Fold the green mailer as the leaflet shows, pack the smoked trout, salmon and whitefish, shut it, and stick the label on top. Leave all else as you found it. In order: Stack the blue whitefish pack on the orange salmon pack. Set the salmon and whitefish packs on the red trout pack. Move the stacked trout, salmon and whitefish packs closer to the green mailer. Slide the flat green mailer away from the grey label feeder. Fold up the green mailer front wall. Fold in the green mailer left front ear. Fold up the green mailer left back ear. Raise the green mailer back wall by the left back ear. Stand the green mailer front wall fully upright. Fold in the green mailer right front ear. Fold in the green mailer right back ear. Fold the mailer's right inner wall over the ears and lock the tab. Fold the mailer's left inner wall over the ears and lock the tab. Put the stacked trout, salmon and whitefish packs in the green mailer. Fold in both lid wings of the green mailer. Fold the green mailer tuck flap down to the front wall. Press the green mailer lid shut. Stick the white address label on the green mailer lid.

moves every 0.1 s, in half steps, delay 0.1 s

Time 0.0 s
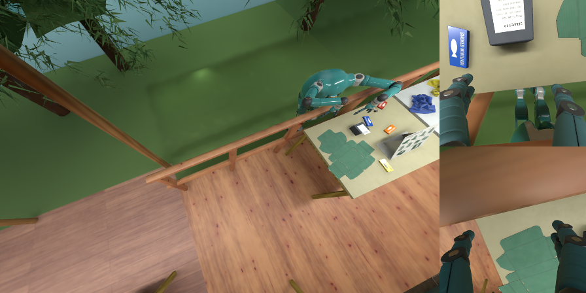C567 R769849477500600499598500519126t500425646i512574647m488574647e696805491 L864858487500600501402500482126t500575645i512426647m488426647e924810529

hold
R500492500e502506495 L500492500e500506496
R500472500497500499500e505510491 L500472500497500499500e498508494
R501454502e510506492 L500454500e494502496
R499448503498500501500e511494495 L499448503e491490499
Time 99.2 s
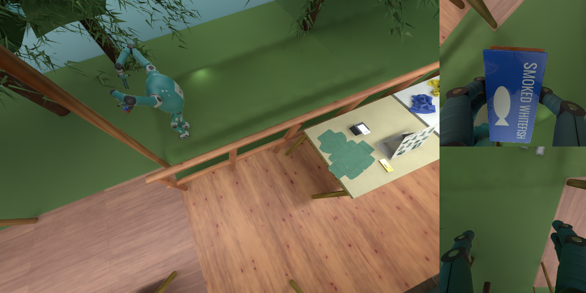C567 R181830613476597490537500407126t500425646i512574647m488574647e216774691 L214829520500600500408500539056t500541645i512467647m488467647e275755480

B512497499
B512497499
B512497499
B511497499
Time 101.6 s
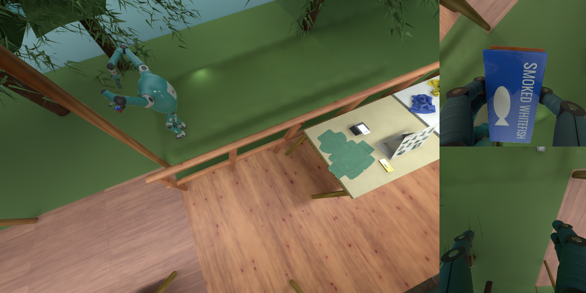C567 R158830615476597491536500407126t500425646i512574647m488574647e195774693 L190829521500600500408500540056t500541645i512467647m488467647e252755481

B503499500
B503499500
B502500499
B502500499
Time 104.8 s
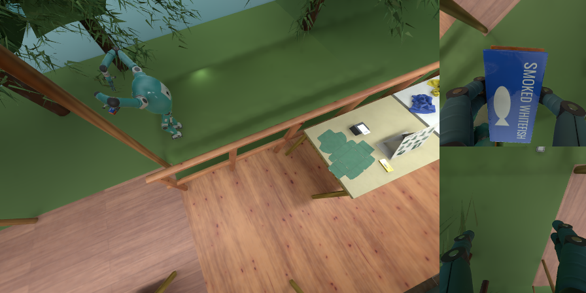C567 R140830608477597490539500408126t500425646i512574647m488574647e173774687 L175829515500600500407500537056t500541645i512467647m488467647e237755477

B502500501
B504500501
B505500501
B506500502
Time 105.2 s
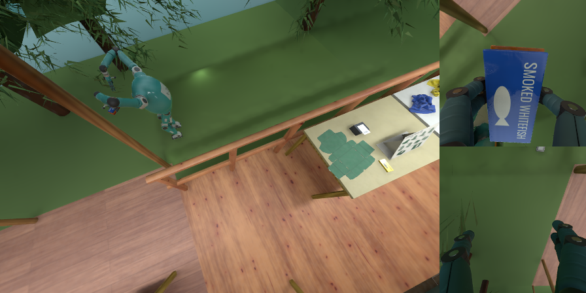C567 R138830608477597490540500408126t500425646i512574647m488574647e172774687 L173829515500600500407500537056t500541645i512467647m488467646e236755477

B507500503
B509499503
B510499503
B510500503
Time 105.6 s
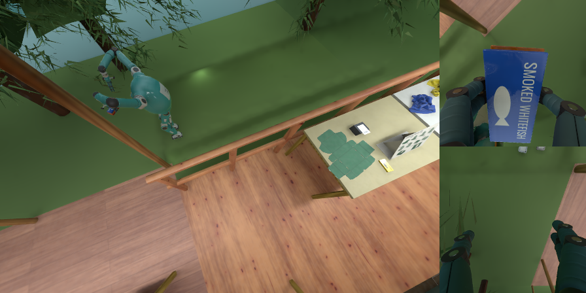C567 R135829606477597489540500409126t500425646i512574647m488574647e167774685 L171829514500600500407500536056t500541645i512467647m488467646e234755476

B510500503
B510500503
B510500503
B510500503
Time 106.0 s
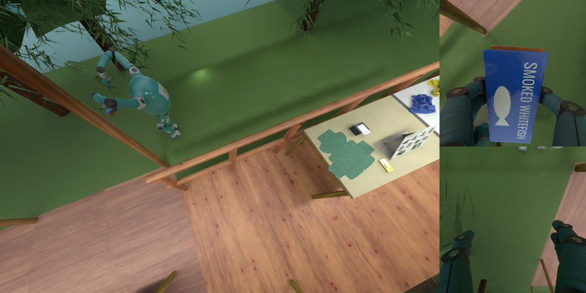C567 R130830604477597489541500409126t500425646i512574647m488574647e162774683 L167829512500600500406500535056t500541645i512467647m488467646e231755475

B510500503
B510500503
B509500503
B508500503
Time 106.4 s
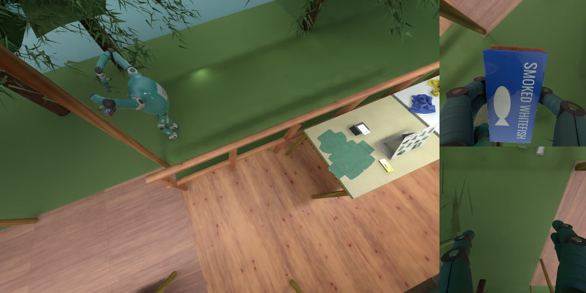C567 R125830602477597489542500409126t500425646i512574647m488574647e157774682 L163829510500600500406500534056t500541645i512467647m488467646e228755474

B506499502
B505499501
B504500501
hold
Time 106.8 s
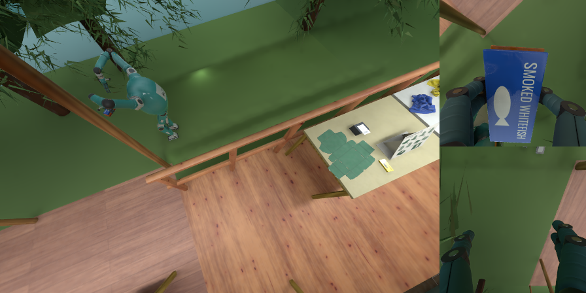C567 R123830601477597489543500410126t500425646i512574647m488574647e154774681 L162829509500600500406500534056t500541645i512467647m488467646e226755473

B501500501
B501500500
B502500501
B503500501
